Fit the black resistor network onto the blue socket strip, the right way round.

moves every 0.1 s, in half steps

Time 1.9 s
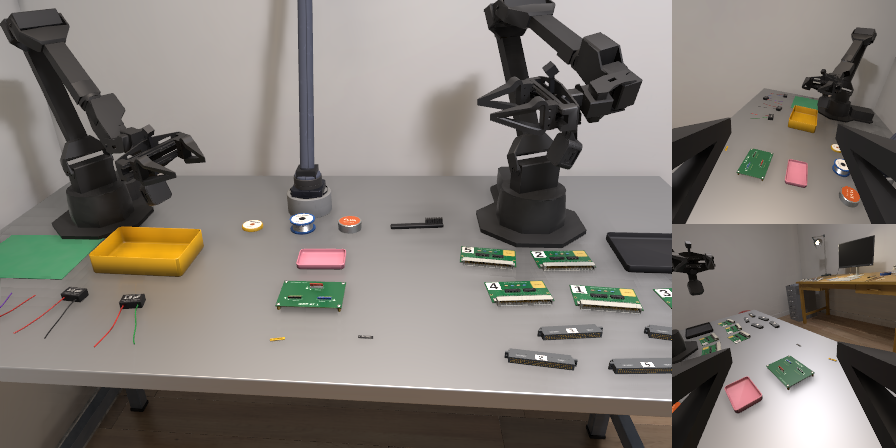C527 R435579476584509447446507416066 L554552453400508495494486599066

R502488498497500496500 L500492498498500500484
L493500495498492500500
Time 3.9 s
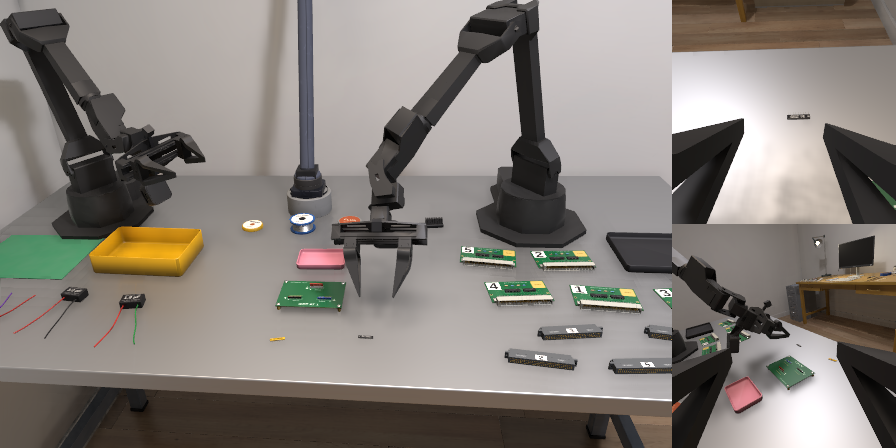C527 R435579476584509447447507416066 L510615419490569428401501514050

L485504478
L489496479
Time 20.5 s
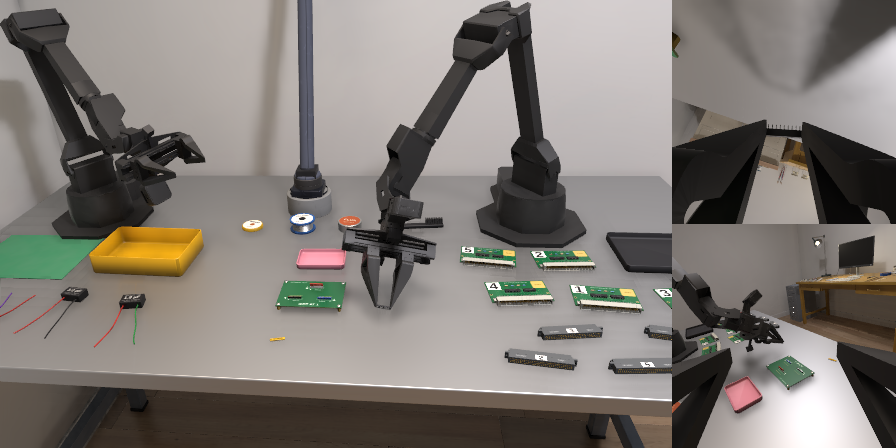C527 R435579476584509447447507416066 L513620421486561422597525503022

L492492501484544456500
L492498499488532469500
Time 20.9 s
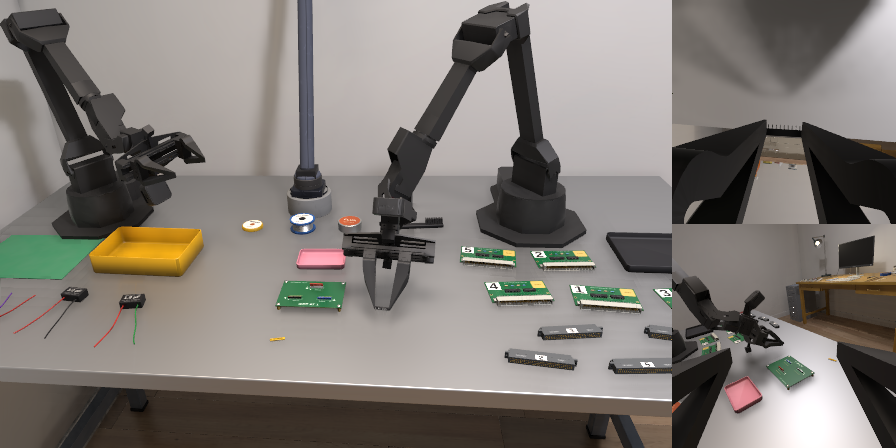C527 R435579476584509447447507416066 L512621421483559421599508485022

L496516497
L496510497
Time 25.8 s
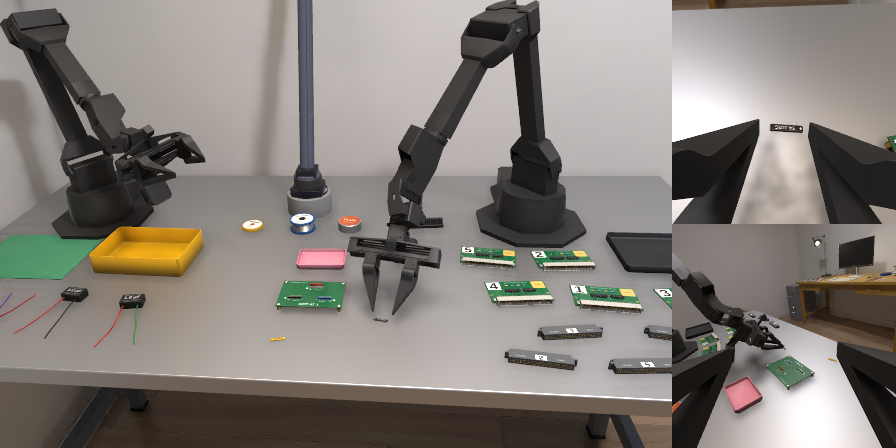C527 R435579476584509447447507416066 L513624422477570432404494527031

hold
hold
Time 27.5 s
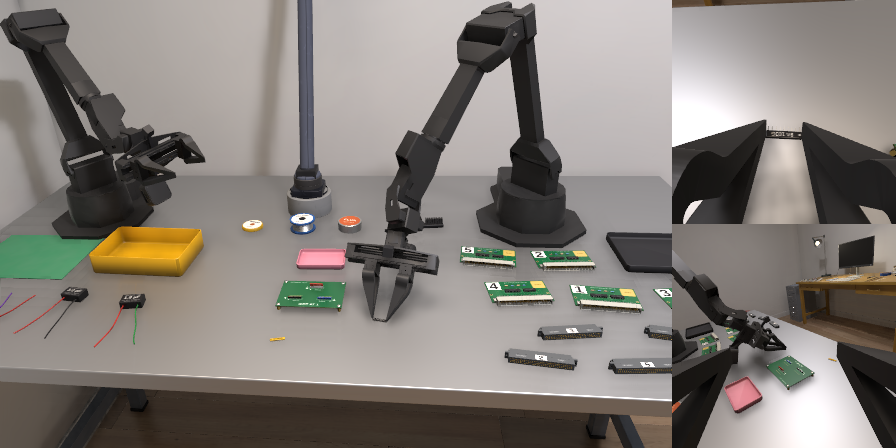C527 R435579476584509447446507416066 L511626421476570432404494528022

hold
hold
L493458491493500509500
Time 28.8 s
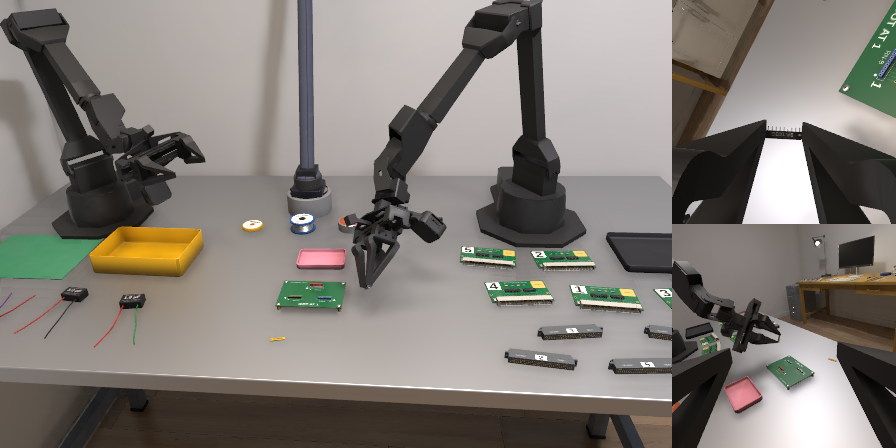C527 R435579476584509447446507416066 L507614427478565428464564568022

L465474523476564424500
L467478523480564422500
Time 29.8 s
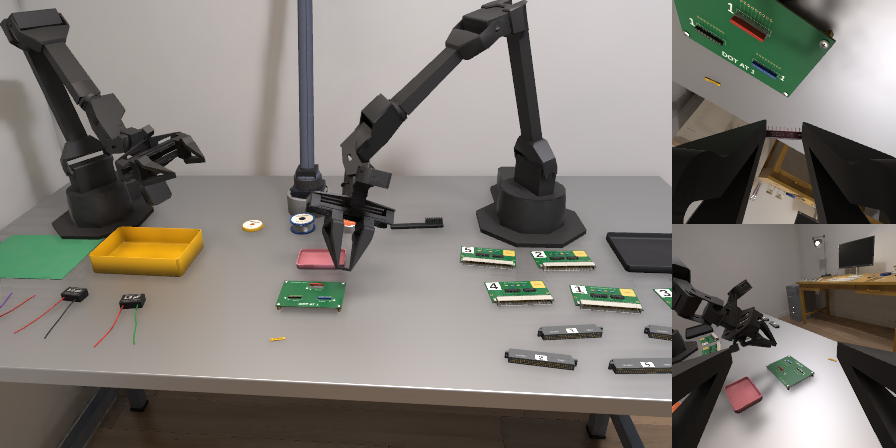C527 R435579476584509447446507416066 L498612438488570430592534519022

L463492511497550446500
L466496502497536464500
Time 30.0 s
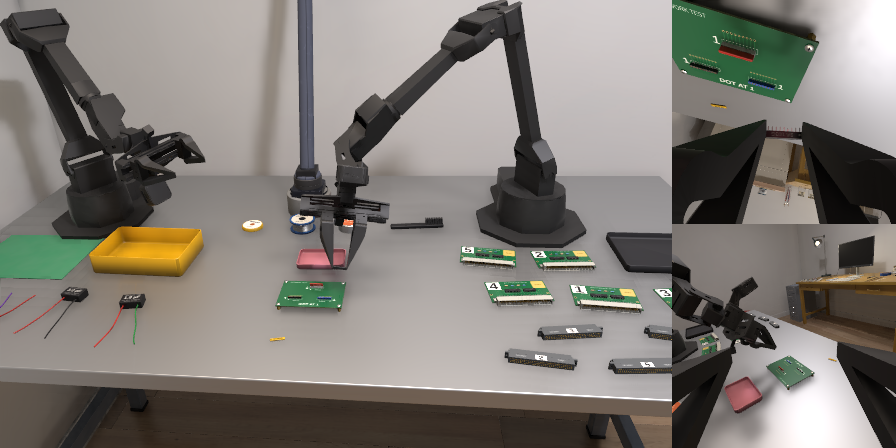C527 R435579476584509447446507416066 L496612439490572431599517504022

L469502494499524480500
L472504488499512492500
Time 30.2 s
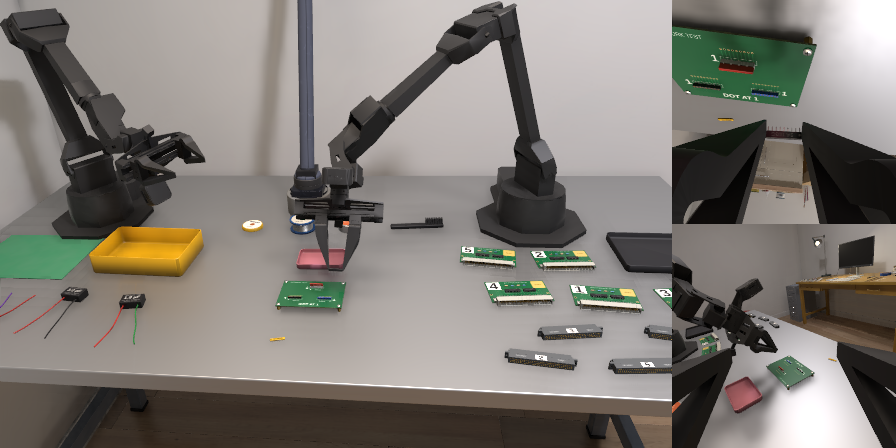C527 R435579476584509447446507416066 L494613439491573432600508496022

L476504483
L481502480498502502500
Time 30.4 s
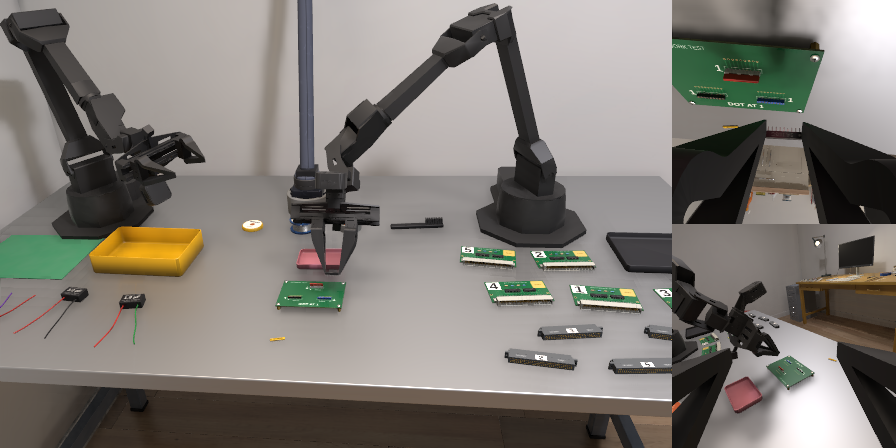C527 R435579476584509447446507416066 L493615438491573432600506494022

L484496482
hold
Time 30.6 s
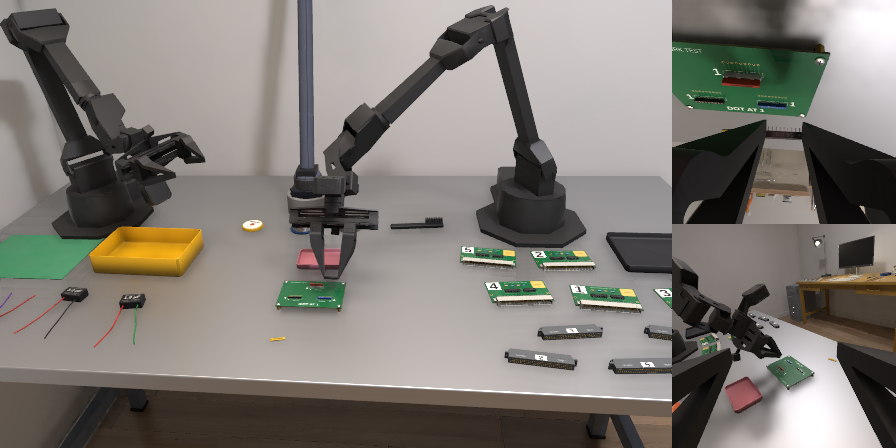C527 R435579476584509447446507416066 L492617437491573432600506494022

hold
hold
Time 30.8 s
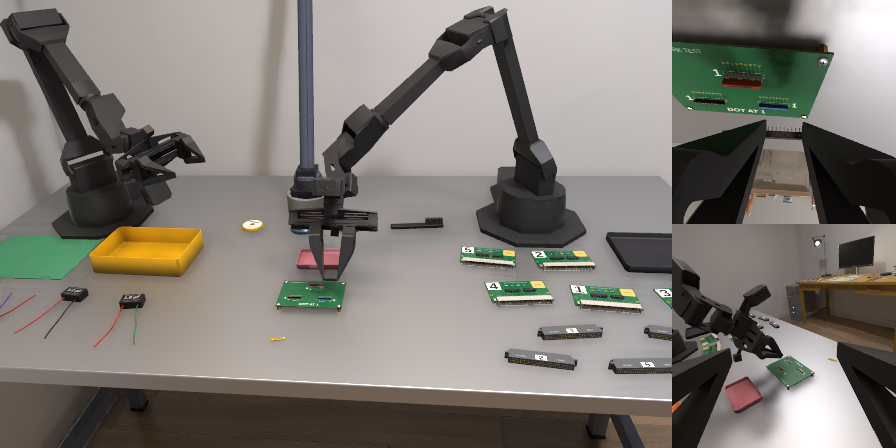C527 R435579476584509447446507416066 L492617437491573432600506493022

L489484491
L489486489
L486492486496500503500
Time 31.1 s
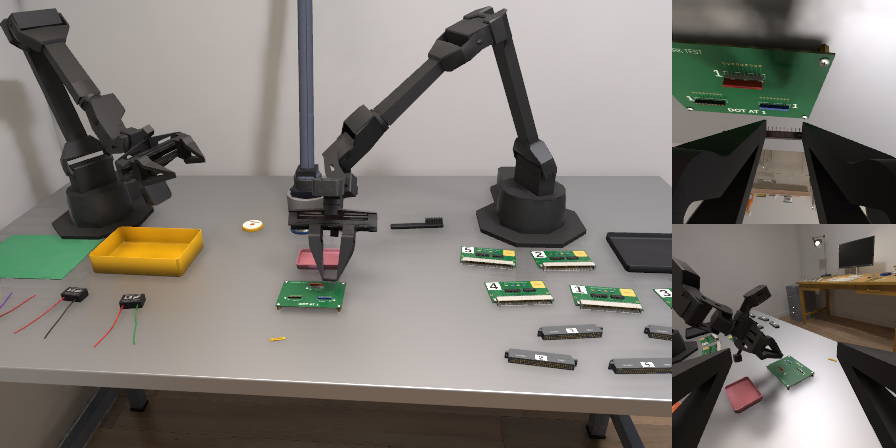C527 R435579476584509447446507416066 L492617437491573432600506493022

L483498480496500501500
L481502478496498501500
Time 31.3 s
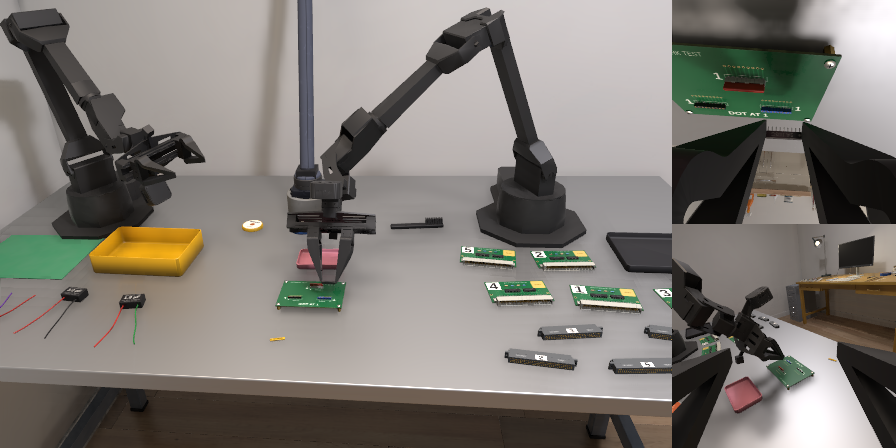C527 R435579476584509447446507416066 L491618436492573432600505493022

L483502478496498501500
L485498480496498501500
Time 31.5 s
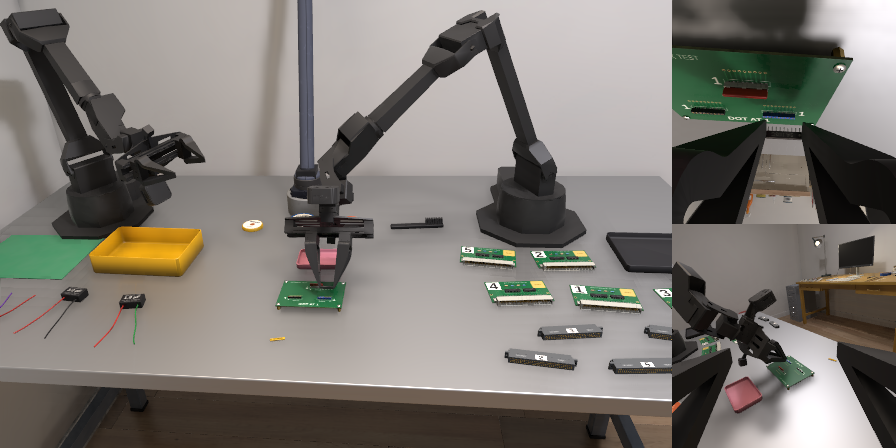C527 R435579476584509447446507416066 L490620435493573432600504494022

L486494484
hold
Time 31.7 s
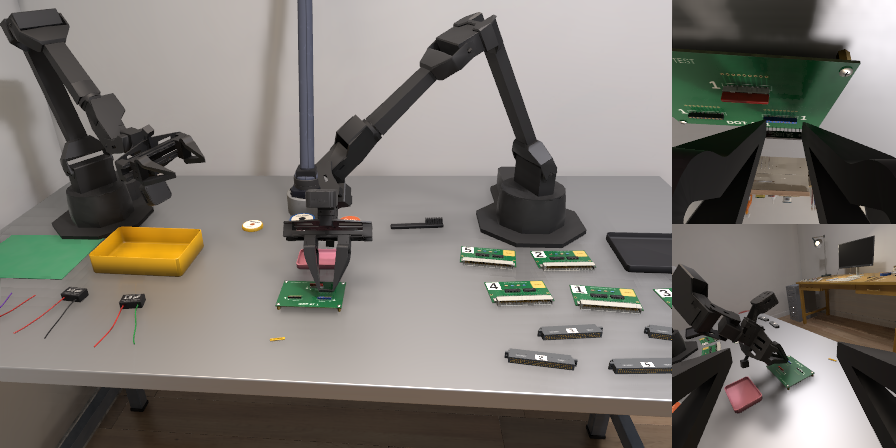C527 R435579476584509447446507416066 L490621435494573432600503494022

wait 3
L491484489
L489486489
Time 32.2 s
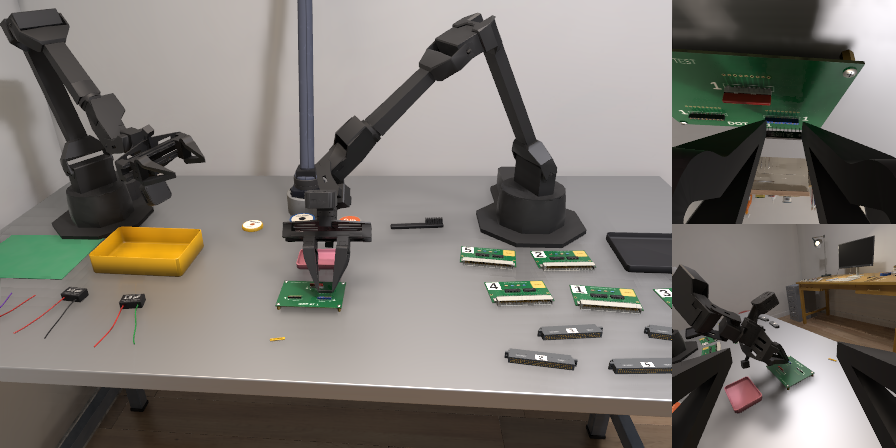C527 R435579476584509447446507416066 L490621435494573432600503494022

hold
L489486489
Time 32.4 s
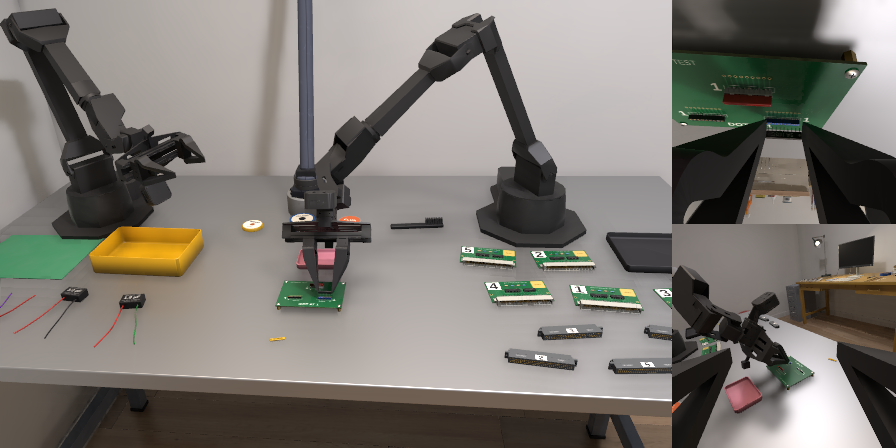C527 R435579476584509447446507416066 L490621435494573432600503494022

hold
L489484489
hold
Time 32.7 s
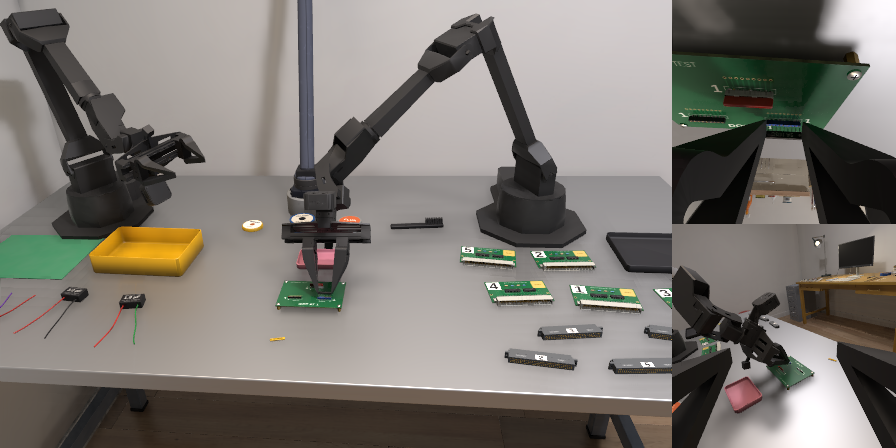C527 R435579476584509447446507416066 L489622434494573432600503494022

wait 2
L491486489
hold
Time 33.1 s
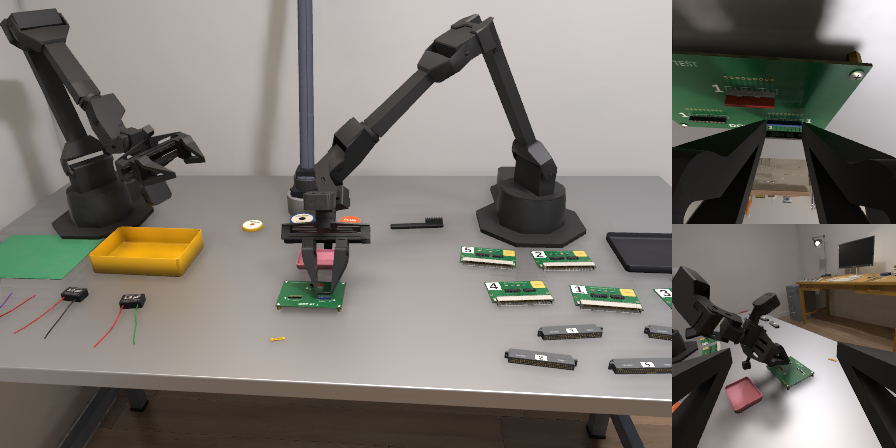C527 R435579476584509447446507416066 L489622434494573432600503494022

L491488489
L489486489
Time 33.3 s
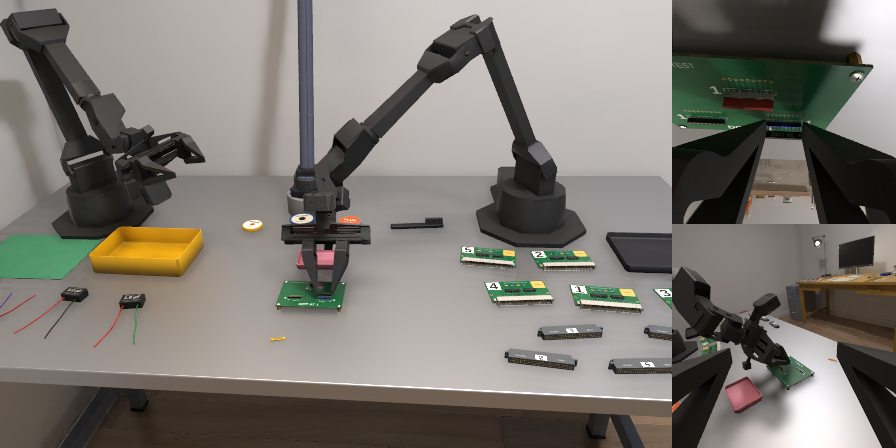C527 R435579476584509447446507416066 L489622434494573432600503494022

hold
hold
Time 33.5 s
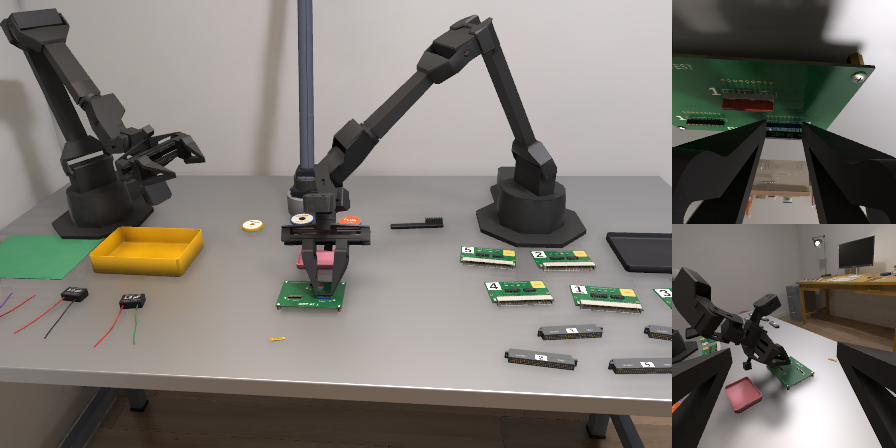C527 R435579476584509447446507416066 L489622434494573432600502494022

hold
L491486493497500504490
L491488493499500504500
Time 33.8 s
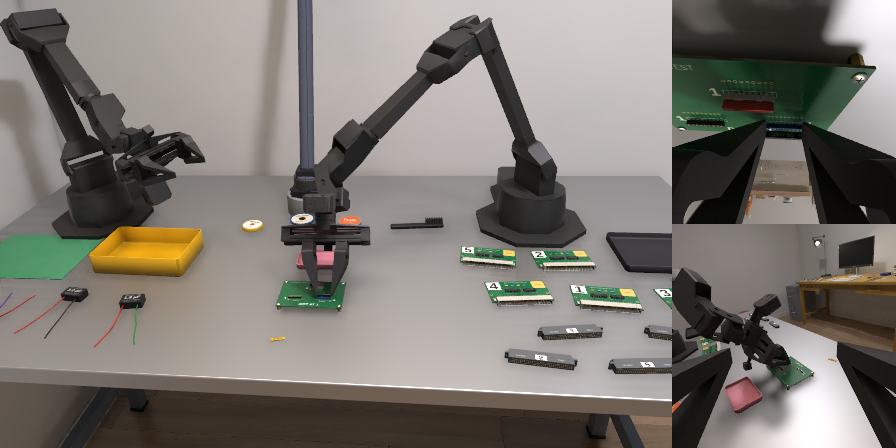C527 R435579476584509447446507416066 L489622434494573432600503494022

L493492495
L496498499500500502500
L501508504502498502500
L505520509506498499500
L508528513508496497500
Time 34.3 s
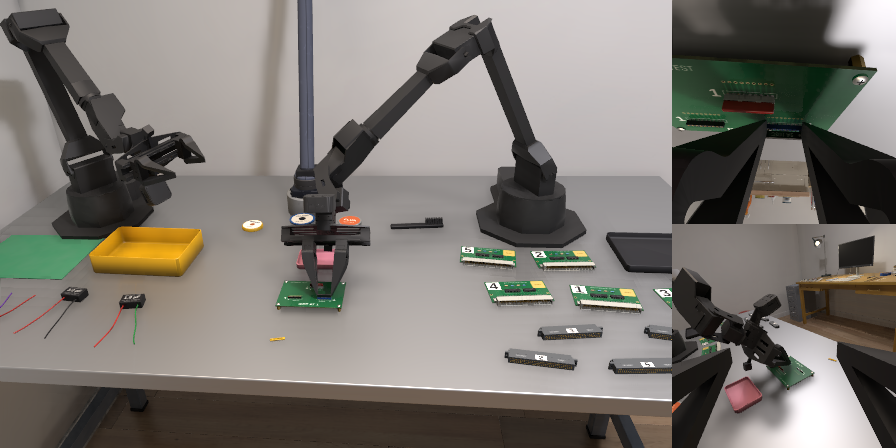C527 R435579476584509447446507416066 L489623434494573432600503495022

L510534517510496497500
L512536517
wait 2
L506516511506498499500
L499498504502500502500
L494486501498500502500
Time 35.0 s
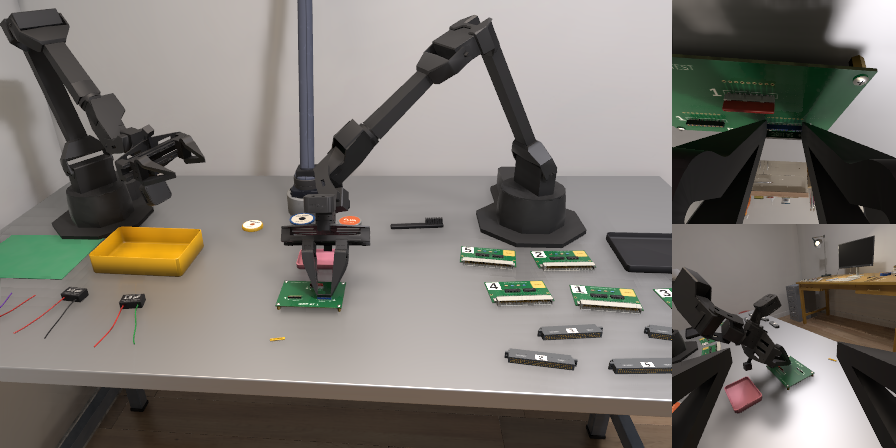C527 R435579476584509447446507416066 L489622434494573432600503495022

L492478497497502504510
L492476497497502504507
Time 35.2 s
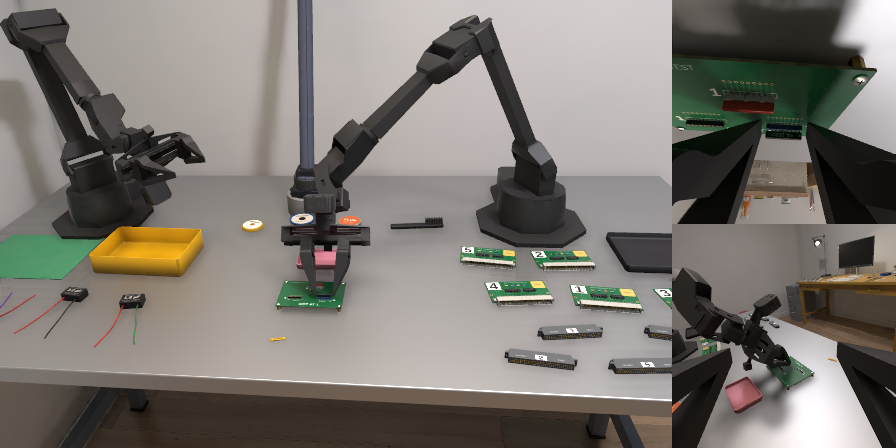C527 R435579476584509447446507416066 L489622434494573432600503495031

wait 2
L492476497
L491474495
L491472493495502505500
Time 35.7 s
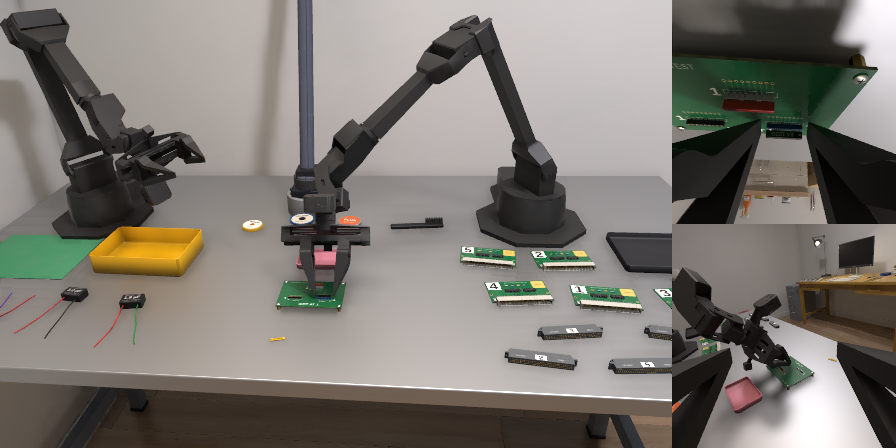C527 R435579476584509447446507416066 L489622434494573432600503495029

L491472491493500505500
L491472491
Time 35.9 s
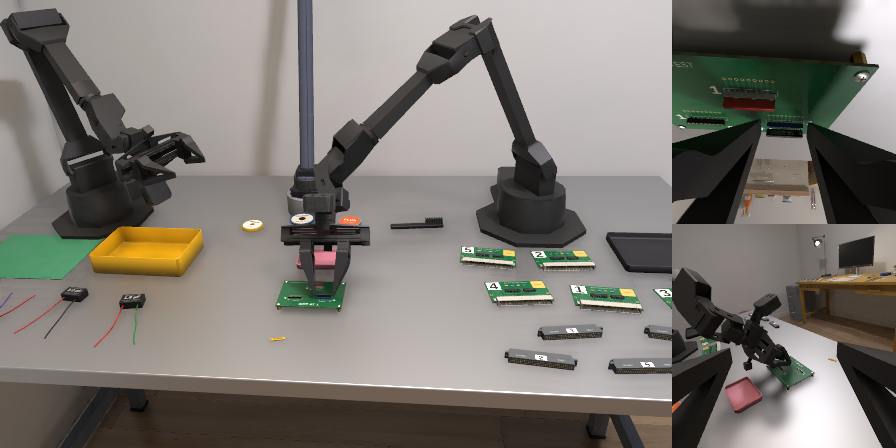C527 R435579476584509447446507416066 L489622434494572431600503494029

hold
hold
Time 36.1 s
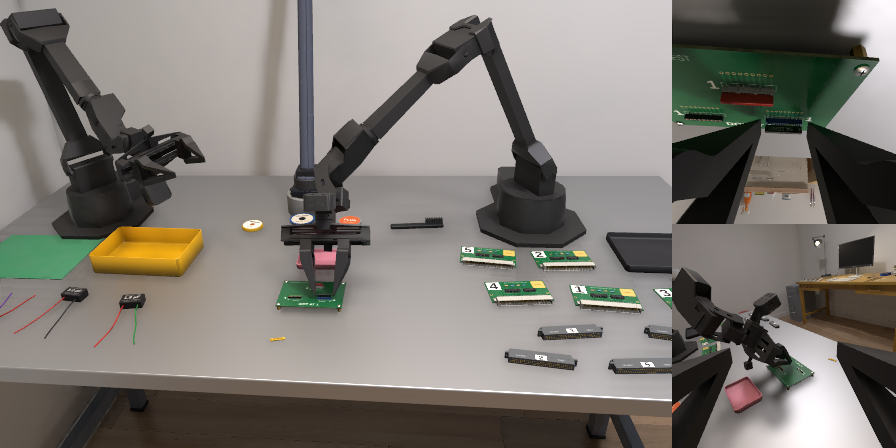C527 R435579476584509447446507416066 L489622433494572430600503495029

hold
L489476495497500506471
hold
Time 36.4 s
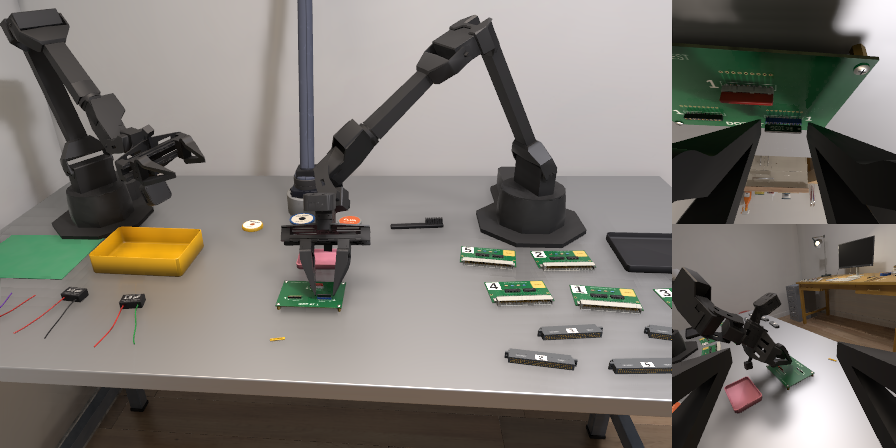C527 R435579476584509447446507416066 L489622433494571430600503495025

hold
hold
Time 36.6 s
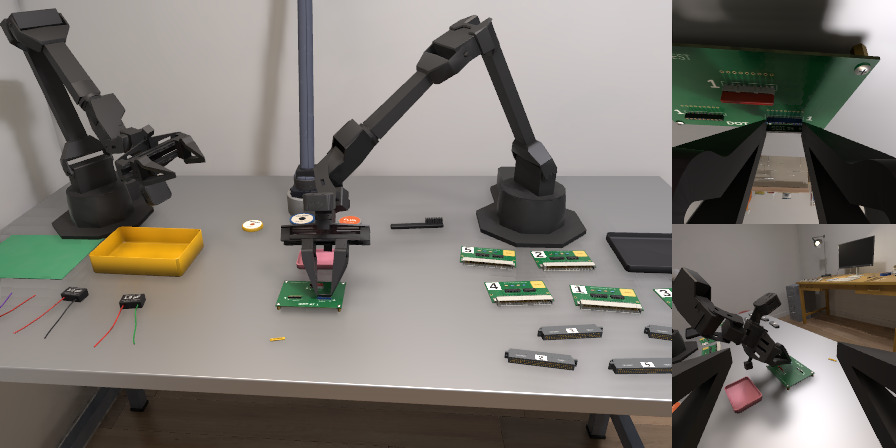C527 R435579476584509447446507416066 L489622433494571430600503495022

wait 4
L492480497
L492482497499500504500
L494488499
L496494501500500502500
L499506504504500501500
L503520510506498499500
L508528511508498499500
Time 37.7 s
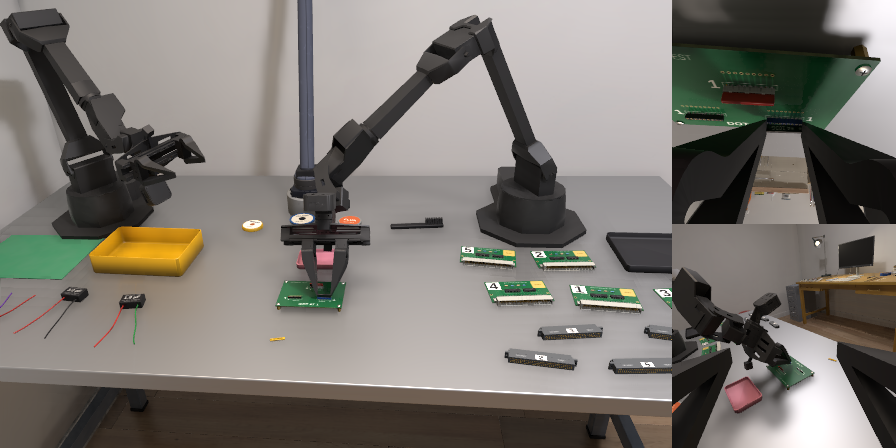C527 R435579476584509447446507416066 L489622433494572430600503495022

L510536515510496497500
L510538515
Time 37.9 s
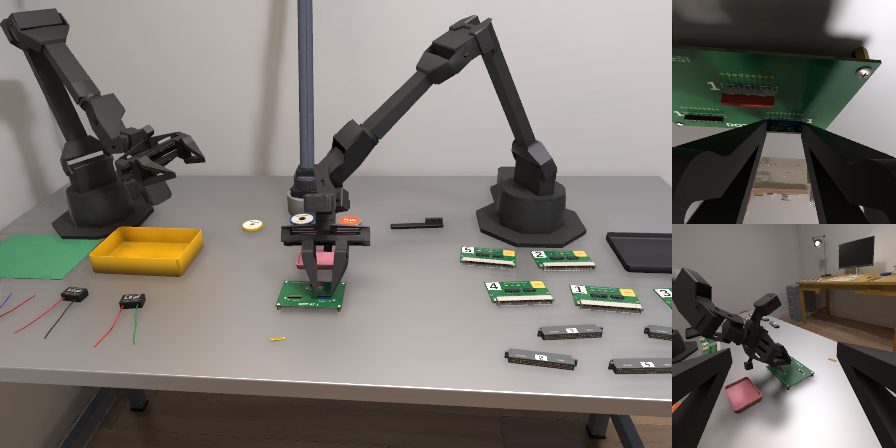C527 R435579476584509447446507416066 L489622433494572431600503495022

hold
hold
L503518510506498499500
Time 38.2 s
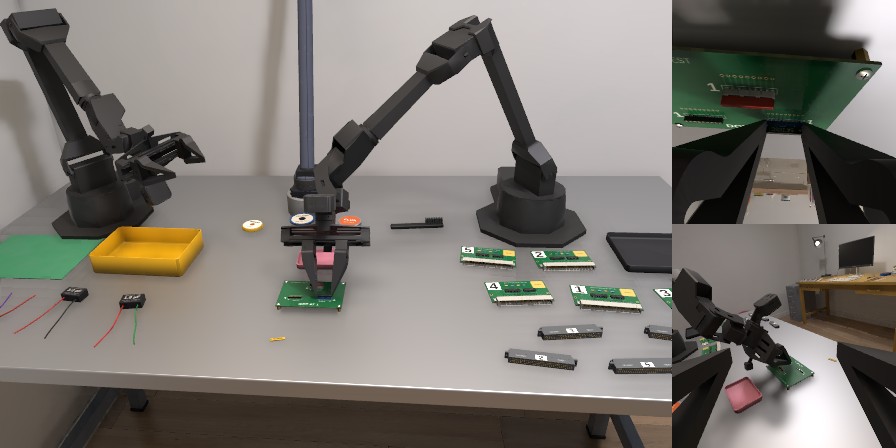C527 R435579476584509447446507416066 L489622433494572431600503495022

L499504504502500502500
L494492503500500502500
L492484499499502504500
L490480497
L490476497497502504500
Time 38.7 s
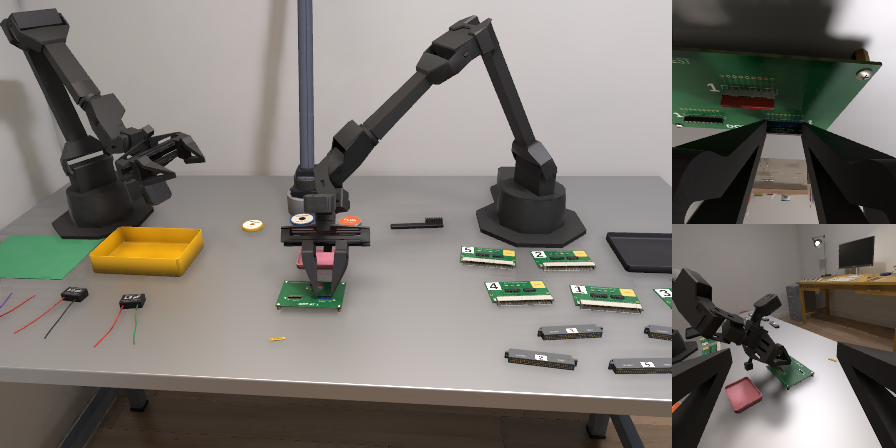C527 R435579476584509447446507416066 L489622433494572431600503495022

L489474495
L487472496
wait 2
